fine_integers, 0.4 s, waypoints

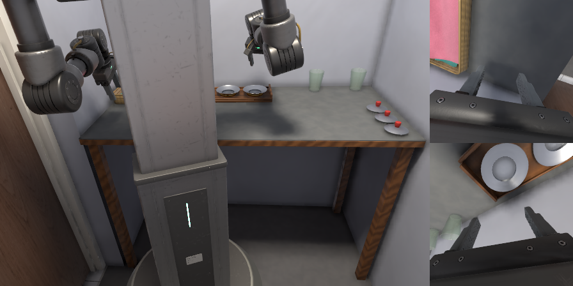R 435 -467 146, 35 -30 -89, 66 75 0, 85. L 397 150 132, 32 -13 -94, -88 34 -34, 61. Base. Camera -698 55 511, 83 -21 -52, -28 -96 -5
43521,-46707,14644,9511,25058,-2273,8489,39713,14954,13195,-16458,24076,-4253,6095,0,0,0

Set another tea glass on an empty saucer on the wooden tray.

39176,-62770,13945,9461,24986,-2399,8489,39738,14944,13191,-16456,24074,-4247,6095,-18,-1,-1
